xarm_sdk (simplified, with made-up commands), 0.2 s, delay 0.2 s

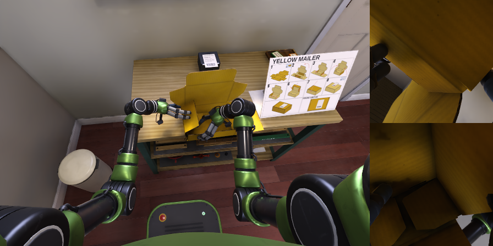R 473 -113 38, -28 68 -68, -93 -3 35, 75, tips 0 -55 146, 12 36 147, -12 39 147. L 566 -52 90, -11 -97 -22, 80 4 -60, 95, tips 0 56 146, 12 -56 146, -12 -55 147. Base. Head -5 59. Camera 98 -6 759, 51 -5 -86, -9 -100 0
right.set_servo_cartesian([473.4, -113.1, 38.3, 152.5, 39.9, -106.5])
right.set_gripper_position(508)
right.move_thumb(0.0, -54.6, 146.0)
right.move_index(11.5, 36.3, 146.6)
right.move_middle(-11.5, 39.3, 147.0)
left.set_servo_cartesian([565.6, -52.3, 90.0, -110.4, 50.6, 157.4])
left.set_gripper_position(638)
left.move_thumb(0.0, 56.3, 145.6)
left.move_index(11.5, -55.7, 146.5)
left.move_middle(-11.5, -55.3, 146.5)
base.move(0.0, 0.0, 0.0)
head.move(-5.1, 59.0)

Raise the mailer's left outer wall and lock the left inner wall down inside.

right.set_servo_cartesian([474.2, -113.1, 37.7, 152.5, 39.9, -106.5])
right.set_gripper_position(506)
right.move_thumb(0.0, -60.1, 146.5)
right.move_index(11.5, 35.3, 146.6)
right.move_middle(-11.5, 28.5, 144.8)
left.set_servo_cartesian([566.5, -52.3, 89.3, -110.3, 50.5, 157.4])
left.set_gripper_position(610)
left.move_thumb(0.0, 52.6, 145.7)
left.move_index(11.5, -54.9, 146.7)
left.move_middle(-11.5, -55.6, 146.5)
base.move(-0.1, -0.1, 0.0)
